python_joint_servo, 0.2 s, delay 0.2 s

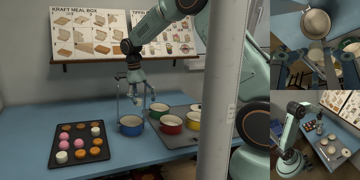R joints -20 30 90 -9 63 86, 472 145 181, -12 -15 -98, 49 -87 7, 65, tips 0 -26 145, 25 16 147, -56 33 146. Torso joints 281. Base. Camera -277 431 545, 88 -31 -37, -32 -95 3
arm.servo_j([-0.345, 0.520, 1.565, -0.161, 1.099, 1.496])
arm.gripper.move(0.065)
arm.move_thumb(0.000, -0.026, 0.145)
arm.move_index(0.025, 0.016, 0.147)
arm.move_middle(-0.056, 0.033, 0.146)
torso.move(0.281)
base.move(0.000, 0.000, 0.000)

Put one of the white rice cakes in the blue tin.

arm.servo_j([-0.340, 0.653, 1.598, -0.178, 0.929, 1.524])
arm.gripper.move(0.061)
arm.move_thumb(0.000, -0.025, 0.145)
arm.move_index(0.023, 0.014, 0.147)
arm.move_middle(-0.055, 0.032, 0.147)
